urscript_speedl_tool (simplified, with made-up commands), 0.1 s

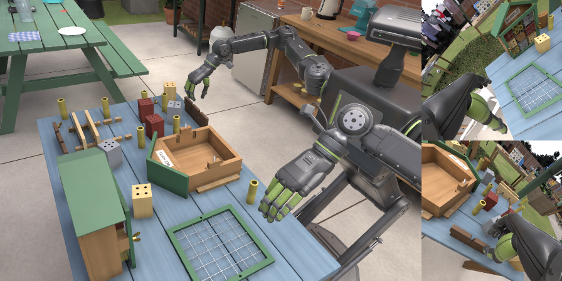R -4 647 1176, 0 100 -1, -87 -1 -50, 29, tips 15 25 124, 21 69 126, 4 69 125, -13 69 121, -19 34 60. L 206 504 469, 0 100 0, 88 0 48, 96, tips 15 12 123, 21 -106 124, 4 -106 125, -13 -107 122, -28 -104 102. Base. Camera 771, 5 60 80, 100 -8 0

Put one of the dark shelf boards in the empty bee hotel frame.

right: speedl(in_tool([0.000, -0.003, 0.015, 0.00, 0.00, 0.00]), a=5)
right: rq_move(178)
right: set_thumb([0.000, 0.000, 0.000])
right: set_index([0.000, 0.000, 0.000])
right: set_middle([0.000, 0.000, 0.000])
right: set_ring([0.000, 0.000, 0.000])
right: set_little([0.000, 0.000, 0.000])
left: speedl(in_tool([0.000, 0.000, 0.000, 0.00, 0.00, 0.00]), a=5)
left: rq_move(0)
left: set_thumb([0.000, 0.000, 0.000])
left: set_index([0.000, 0.000, 0.000])
left: set_middle([0.000, 0.000, 0.000])
left: set_ring([0.000, 0.000, 0.000])
left: set_little([0.000, 0.000, 0.000])
set_base([0.000, 0.000, 0.00])
